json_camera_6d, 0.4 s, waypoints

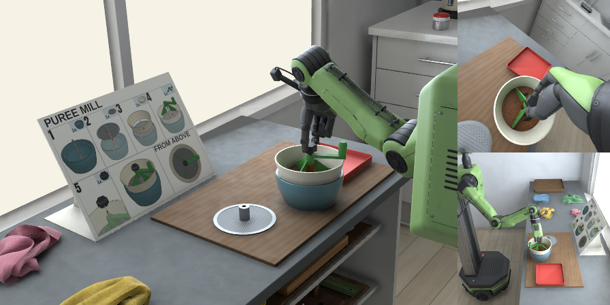R 189 -16 1562, -15 96 24, 53 -13 84, 14, tips 16 27 124, 15 67 125, 7 43 70, -10 40 63. Base. Camera 764, -5 -92 -40
{"arm": {"position": [0.189, -0.016, 1.562], "rotation": [-0.832, -0.258, 0.490, 0.533, -0.129, 0.836], "gripper": 0.014, "thumb": [0.016, 0.027, 0.124], "index": [0.015, 0.067, 0.125], "middle": [0.007, 0.043, 0.070], "ring": [-0.010, 0.040, 0.063]}, "base": [0.000, 0.000, 0.000]}

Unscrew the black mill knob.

{"arm": {"position": [0.187, -0.016, 1.561], "rotation": [-0.962, 0.266, -0.068, -0.113, -0.157, 0.981], "gripper": 0.001, "thumb": [0.016, 0.047, 0.118], "index": [0.017, 0.049, 0.119], "middle": [0.007, 0.043, 0.066], "ring": [-0.010, 0.041, 0.059]}, "base": [0.000, 0.000, 0.000]}
